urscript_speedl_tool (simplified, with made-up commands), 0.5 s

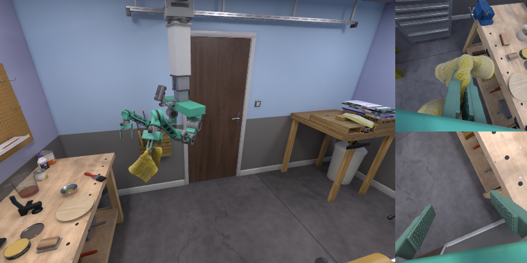R -728 750 1594, 0 92 -40, -100 -1 -2, 104. L -289 519 862, -17 77 -62, -96 0 26, 6. Base. Camera 1989, 0 40 92, 100 0 0

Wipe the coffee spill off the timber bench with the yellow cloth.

right: speedl(in_tool([0.000, 0.000, 0.000, 0.00, 0.00, 0.00]), a=5)
right: rq_move(0)
left: speedl(in_tool([0.000, 0.000, 0.000, 0.00, 0.00, 0.00]), a=5)
left: rq_move(242)
set_base([-0.283, 0.103, 0.547])
